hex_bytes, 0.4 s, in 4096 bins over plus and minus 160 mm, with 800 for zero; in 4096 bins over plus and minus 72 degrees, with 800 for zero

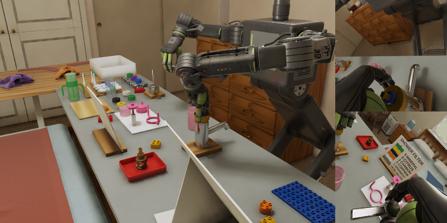R 13 323 1318, -1 100 0, -66 -1 -75, 30, tips 16 23 124, 24 68 125, 6 68 125, -10 43 56, -22 42 50. L 102 407 972, 1 100 -1, -33 0 -95, 57, tips 15 -10 124, 23 -83 125, 6 -83 125, -10 -40 62, -22 -40 56. Base. Camera 546, -1 37 93, 100 4 0

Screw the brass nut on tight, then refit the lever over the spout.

8048017FF800800800D848008008008008008008008008008008008008008008008068037FD8067FA2CE69080080080080080080080080080080180382280280A812800800800
